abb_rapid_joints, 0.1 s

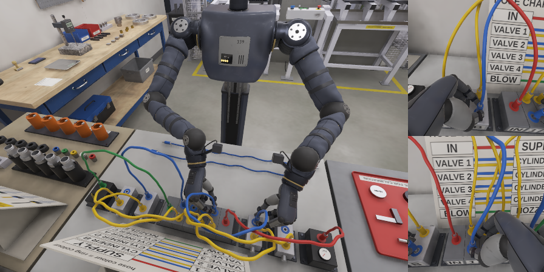R joints 52 15 -61 80 23 -59 91, 662 27 83, 15 56 -81, 94 -34 -6, 1, tips 11 35 124, 17 56 125, 7 45 63, -10 43 56, -22 42 51. L joints 40 36 -42 85 44 -48 64, 666 170 81, 15 -61 -77, -95 -31 6, 1, tips 15 -35 124, 17 -57 125, 7 -45 63, -10 -43 56, -22 -42 51. Torso joints 764. Base. Camera 940 94 674, -69 -20 -70, -24 97 -4
T_ROB_R: MoveAbsJ [51.7,15.0,-60.9,79.6,23.4,-58.8,91.0], vmax, fine, tool0;
T_ROB_R: g_MoveTo 1.1;
T_ROB_R: Set_thumb [10.7,34.6,124.0];
T_ROB_R: Set_index [16.8,56.5,125.5];
T_ROB_R: Set_middle [6.8,44.9,62.9];
T_ROB_R: Set_ring [-10.0,42.6,55.8];
T_ROB_R: Set_little [-21.9,41.5,50.8];
T_ROB_L: MoveAbsJ [39.7,36.0,-42.0,85.4,44.1,-48.2,64.4], vmax, fine, tool0;
T_ROB_L: g_MoveTo 1.2;
T_ROB_L: Set_thumb [14.5,-35.0,123.7];
T_ROB_L: Set_index [17.2,-57.5,124.7];
T_ROB_L: Set_middle [6.8,-44.9,62.6];
T_ROB_L: Set_ring [-10.3,-42.8,56.0];
T_ROB_L: Set_little [-22.1,-41.6,50.6];
Set_torso [764.3];
Set_base [0.0,0.0,0.0];

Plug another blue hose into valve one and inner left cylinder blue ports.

T_ROB_R: MoveAbsJ [51.9,14.8,-61.0,79.2,23.5,-59.0,90.8], vmax, fine, tool0;
T_ROB_R: g_MoveTo 0.0;
T_ROB_R: Set_thumb [14.2,55.6,116.1];
T_ROB_R: Set_index [19.7,36.5,116.5];
T_ROB_R: Set_middle [6.8,44.9,63.0];
T_ROB_R: Set_ring [-10.5,42.2,56.3];
T_ROB_R: Set_little [-21.5,41.5,50.7];
T_ROB_L: MoveAbsJ [39.8,35.9,-42.1,85.1,44.2,-48.2,64.3], vmax, fine, tool0;
T_ROB_L: g_MoveTo 0.0;
T_ROB_L: Set_thumb [17.0,-57.5,115.1];
T_ROB_L: Set_index [20.0,-36.0,115.2];
T_ROB_L: Set_middle [6.8,-45.0,63.5];
T_ROB_L: Set_ring [-10.6,-42.3,55.7];
T_ROB_L: Set_little [-21.8,-41.6,50.5];
Set_base [0.1,0.0,0.0];
